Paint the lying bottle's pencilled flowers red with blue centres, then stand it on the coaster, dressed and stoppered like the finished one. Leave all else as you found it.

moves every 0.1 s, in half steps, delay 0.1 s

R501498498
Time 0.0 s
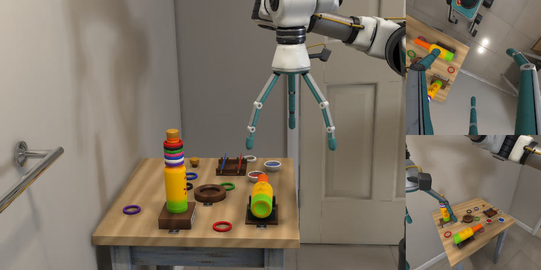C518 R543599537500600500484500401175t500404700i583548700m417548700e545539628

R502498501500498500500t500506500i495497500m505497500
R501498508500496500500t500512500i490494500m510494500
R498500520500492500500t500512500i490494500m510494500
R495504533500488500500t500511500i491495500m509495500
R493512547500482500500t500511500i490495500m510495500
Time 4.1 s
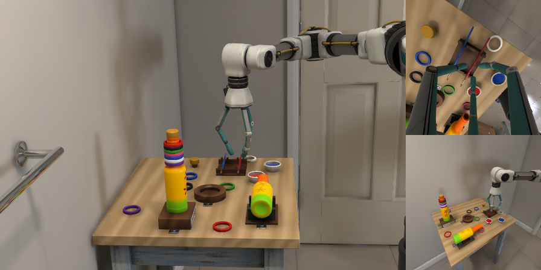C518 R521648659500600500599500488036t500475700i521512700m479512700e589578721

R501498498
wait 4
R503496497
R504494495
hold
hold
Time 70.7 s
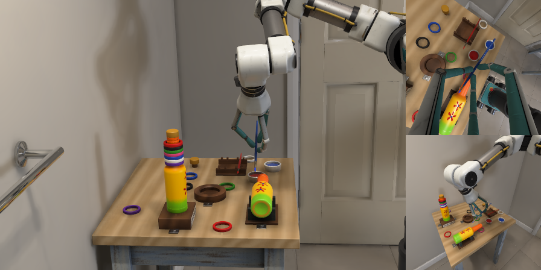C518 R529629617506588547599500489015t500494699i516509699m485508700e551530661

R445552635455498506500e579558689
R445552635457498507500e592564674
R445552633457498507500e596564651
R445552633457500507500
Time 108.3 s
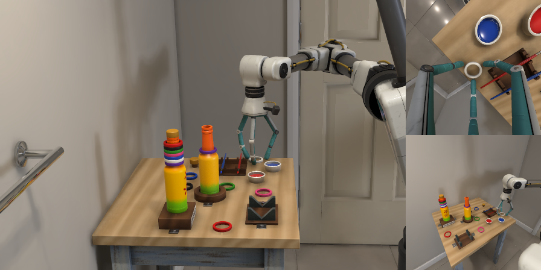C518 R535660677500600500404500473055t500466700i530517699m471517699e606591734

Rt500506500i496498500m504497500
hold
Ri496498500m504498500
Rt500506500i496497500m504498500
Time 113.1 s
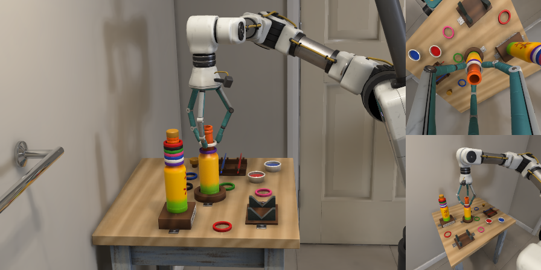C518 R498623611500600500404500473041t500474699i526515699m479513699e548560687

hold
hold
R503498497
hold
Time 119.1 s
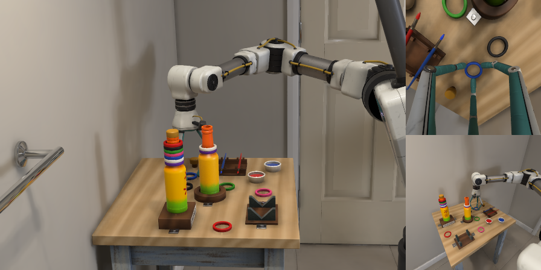C518 R482660647500600500400500490042t500474699i523514699m475514699e554583705

R501480498
R504454493m515491496e501478496
R506424484e501462490
R512392471
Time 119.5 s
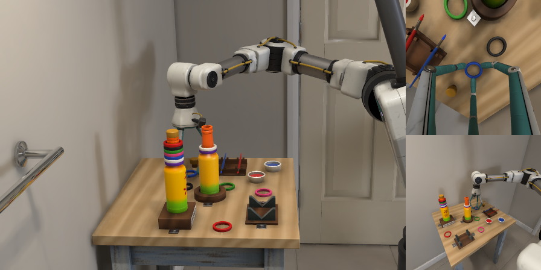C518 R482657647500600500400500490041t500474699i523514699m476514699e554582705

R517370456
R522356448
R525350442e496428465
R526348437
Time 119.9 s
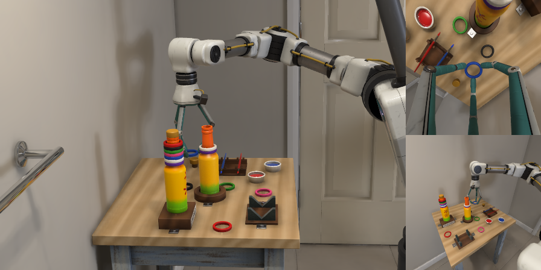C518 R485637641500600500400500490041t500474699i523514699m476514699e554573702

R527350433
R533362420
R539380404
R545408391e487440436
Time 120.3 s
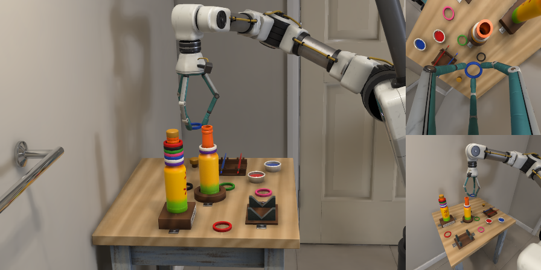C518 R489614630500600500400500490041t500474699i523514699m476514699e553561695

R546442384
R540476400
R529502430
R516514461
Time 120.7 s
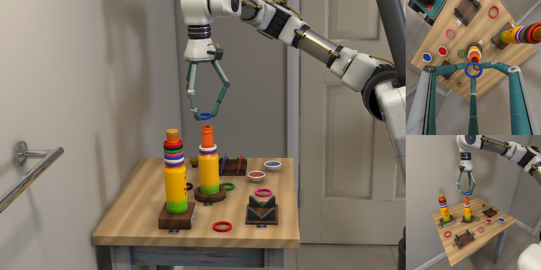C518 R496605613500600501400500490041t500474699i523514699m476514699e551552684

R507512483
R505506491
hold
hold
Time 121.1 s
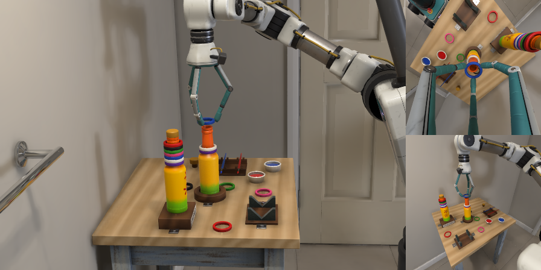C518 R497607610500600500400500490041t500474699i523514699m476514699e550552683

hold
R504504498
R504512498
R504522498
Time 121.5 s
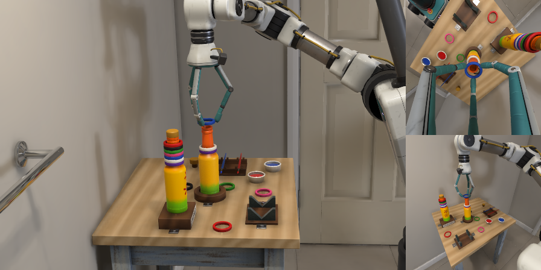C518 R497607610500600500400500490041t500474699i523514699m476514699e550552683

R503532497
R503542497
R503552497
R503556497
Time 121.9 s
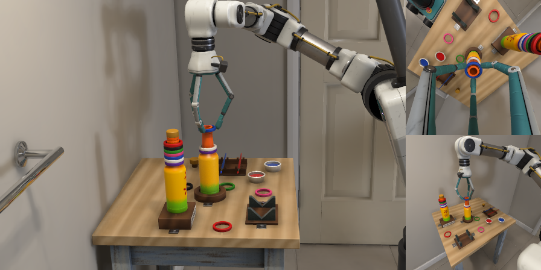C518 R498613610500600500400500490041t500474699i523514699m476514699e550555684

R503554497e494526513
R501542498e495520509
R501530498e498514509
R501516498
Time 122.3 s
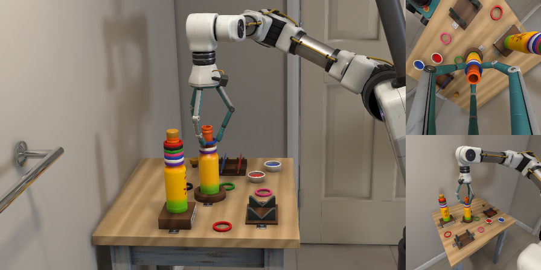C518 R498621610500600500400500490041t500474699i523514699m476514699e548558686

hold
R503500497
hold
hold
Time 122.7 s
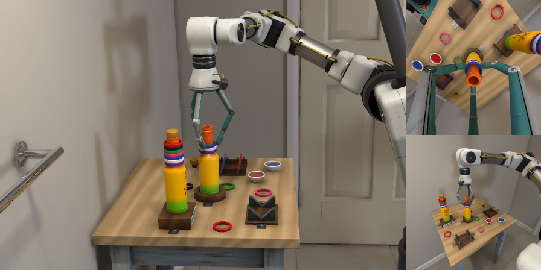C518 R498623610500600500400500490041t500474699i523514699m476514699e548559686

Rt500505499i493495498m508496498
Rt500499500i500500501m500500501
Ri501501500m499500500
Rt500499500i501501500m499501500
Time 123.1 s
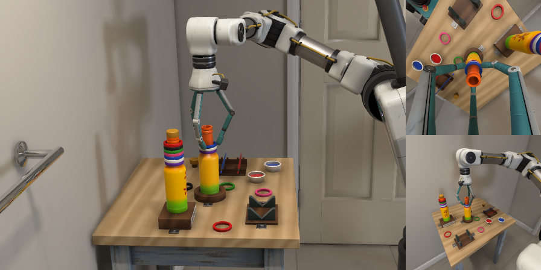C518 R498623610500600500400500490044t500472699i524514700m475514700e548559686

Rt500498500i501501499m498501499
Rt500497500i502501500
Rt500494500i506503500m495503500
Rt500494500
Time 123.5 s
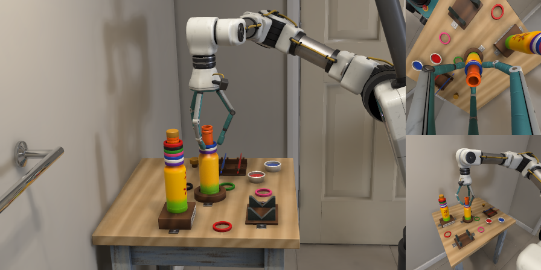C518 R498623610500600500400500490049t500469699i526516699m473516699e548559686

hold
hold
R501490498
R501478498
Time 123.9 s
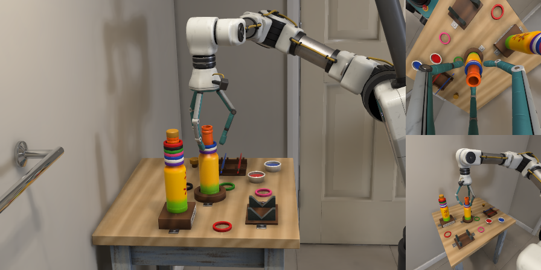C518 R498623610500600500400500490059t500464699i531518699m469518699e548559686

R503452497
R504418498
R525404498500502500500
R562412499500506500500e533456511
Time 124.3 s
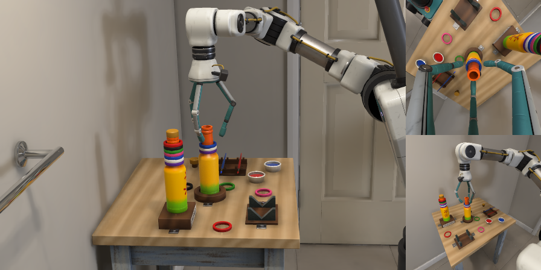C518 R498615610500600500400500490059t500464699i531518699m469518699e549557685

R595462498500510500500e542470534
R609528500502514501500e537492546
R606588500500514500500e526522555
R596624499501514498500e515540553
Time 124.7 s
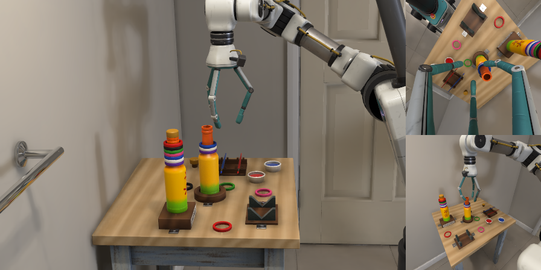C518 R511610610499600500400499496059t500464699i531518699m469518699e555551688

R591638500498514499500e507546546
R589642498500512500500
R584640499500512500500
R574632498498510499500
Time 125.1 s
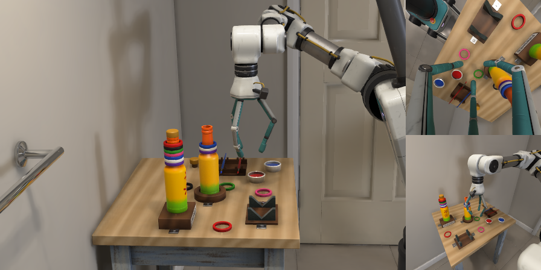C518 R526632611499600501400499503059t500464699i531518699m469518699e557557696

R555608498498508499500
R537578498
R518548497
R508526497
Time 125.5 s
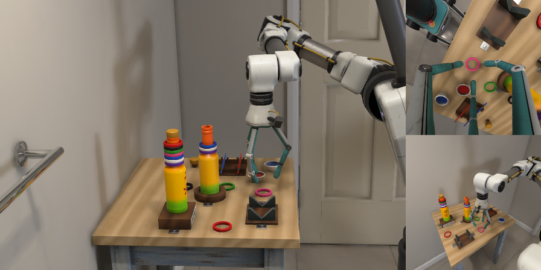C518 R534650611500600500400500507059t500464699i531518699m469518699e555564699

R504512498
hold
R501500498
hold
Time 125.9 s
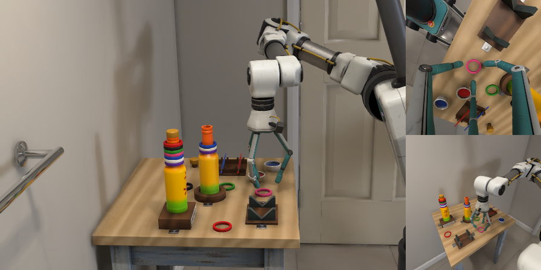C518 R535652611500600500400500507059t500464699i531518699m469518699e554567699

hold
R501506498t500501500i498499500m502499500
R500514500t500505500i493496499m508496499e502504504
R499528502t500500501i499499500m502499500e497514503
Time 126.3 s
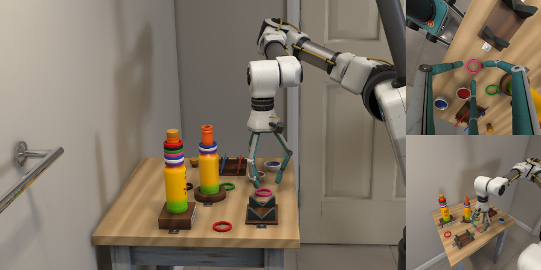C518 R535653611500600500400500507057t500465699i530517699m470517699e554567699

R499538502t500500501m499501501
R500538500m496502501
R501530498m498501500
R501518498
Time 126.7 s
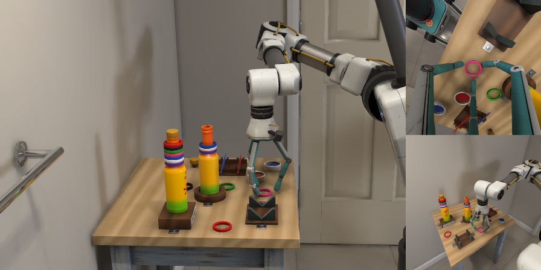C518 R534658611500600500400500507055t500466700i529517699m471517700e553569699

R503508497
hold
hold
Rt500505499i496498500m504498500
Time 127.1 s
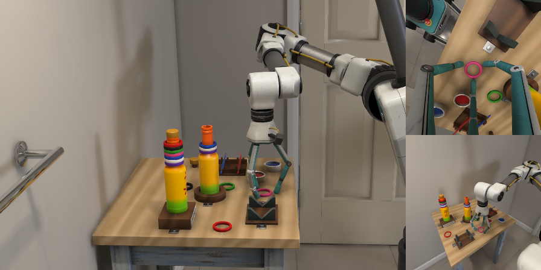C518 R534660611500600500400500507055t500466700i529517699m470517699e553570699

Rt500505500
Rt500505500
Rt500504500i496498500m504498500
Rt500505500m504498500
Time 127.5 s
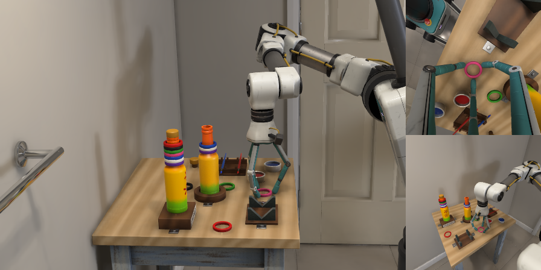C518 R534660611500600500400500507047t500471700i525515699m472516699e553570699

Rt500505500i497498500m504498500
Rt500499500i501500500m504498500
Rt500503499i496497499m504497499
Rt500508497i490494497m510494497
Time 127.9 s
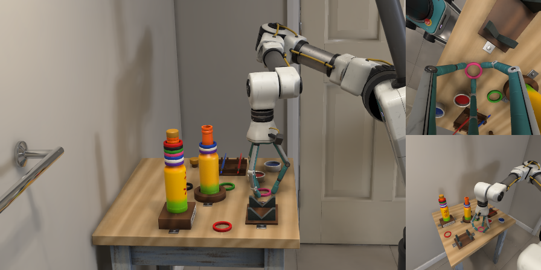C518 R534660611500600500400500507044t500473700i524514699m474515699e553570699

Rt500514496i484491495m515491495
R501492498m515491496
R501478498
R494452498t500511497
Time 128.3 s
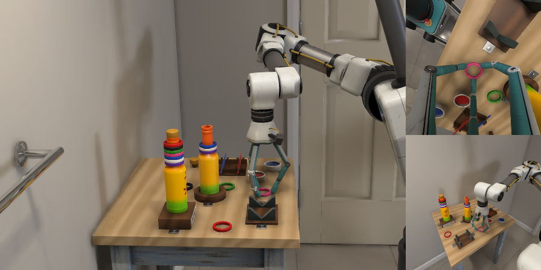C518 R534660611500600500400500507040t500475698i523513699m475515699e553570699

R483420498i485491496
R466392497
R450368496e519442487
R439354494e514436478
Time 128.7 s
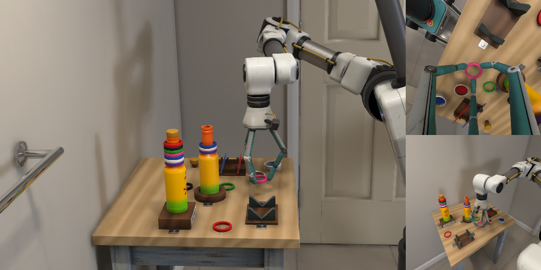C518 R531648611500600500400500507040t500475698i522513699m475515699e555566699

R434346493
R433344494
R433344494
R429348496
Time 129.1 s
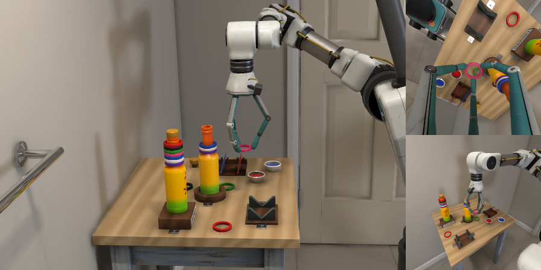C518 R520624611500600500400500507040t500475698i522513699m475515699e557556695

R420354494e491452444
R412390494
R405448493
R419500495
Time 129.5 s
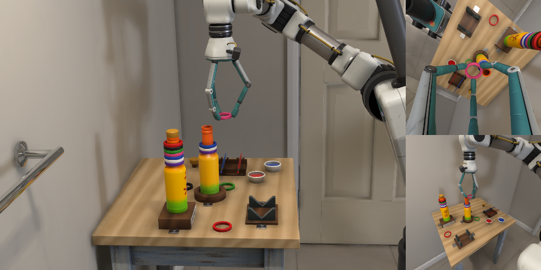C518 R507602610500600500400500507040t500475698i522513699m475515699e556548687

R443530498
R472530499
R491520498
hold
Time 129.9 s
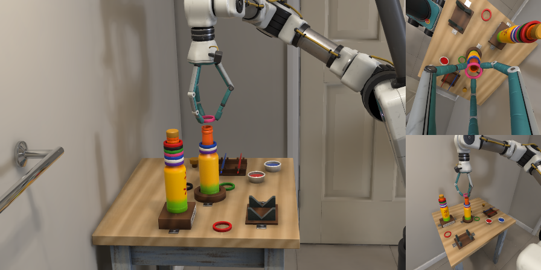C518 R498606610501600500400501507040t500475698i522513699m475515699e551550682

R500504497
hold
hold
R503506497
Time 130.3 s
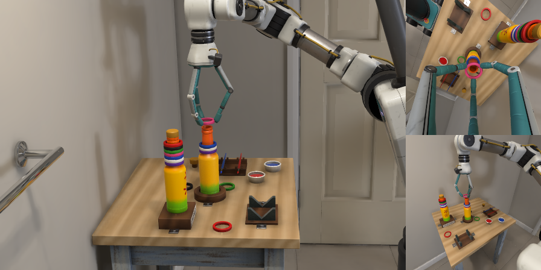C518 R497607610500600500400500507040t500475698i522513699m475515699e551551683

R505514497
R505528497
R503540497
R503554497e492520509
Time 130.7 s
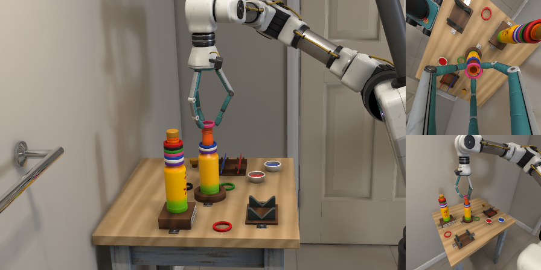C518 R498610610500600500400500507040t500475698i522513699m475515699e551552683

R503560497e492524512
R501552498
R501538498
R501522498
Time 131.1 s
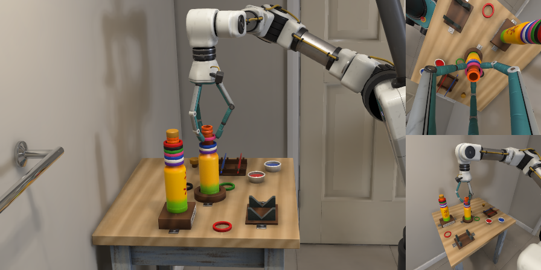C518 R498619610500600500400500507040t500475698i522513699m475515699e550555685

hold
R503502497
hold
hold
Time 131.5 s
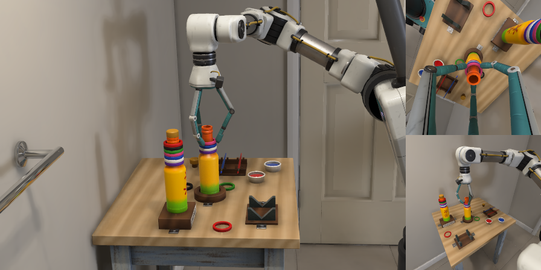C518 R498621610500600500400500507040t500475698i522513699m475515699e549556685

Rt500505499i492495498m508496498
R501496498t500500499i500500501m500500501
Rt500499500i501500500m499500500
Rt500499500i501501500m499501500
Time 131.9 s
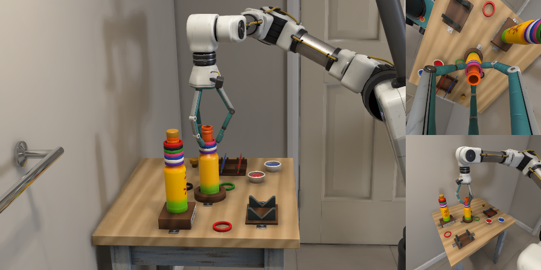C518 R498621610500600500400500507043t500474698i524514700m474516700e549556685

Rt500498500i501501499m498501499
Rt500497500i502501500m498501500
Rt500492501i506503500m494503500
Rt500493501i506503500m496502500
